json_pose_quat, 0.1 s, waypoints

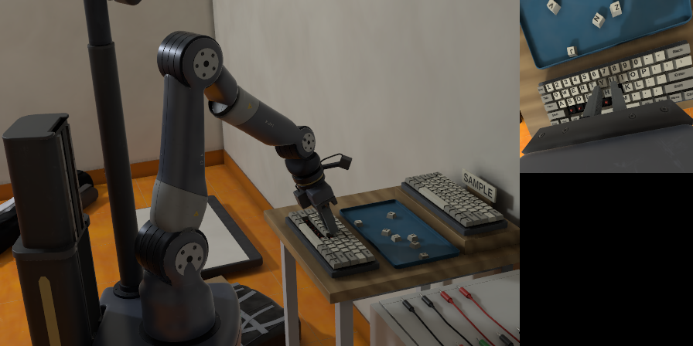R 378 248 45, 32 11 -94, 33 -94 0, 19. Camera 300 -1347 816, -4 93 -37, 100 2 -6
{"arm": {"position": [0.378, 0.248, 0.045], "rotation": [0.028, -0.972, -0.164, -0.168], "gripper": 0.019}}

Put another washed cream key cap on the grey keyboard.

{"arm": {"position": [0.379, 0.248, 0.045], "rotation": [0.026, -0.971, -0.165, -0.170], "gripper": 0.020}}
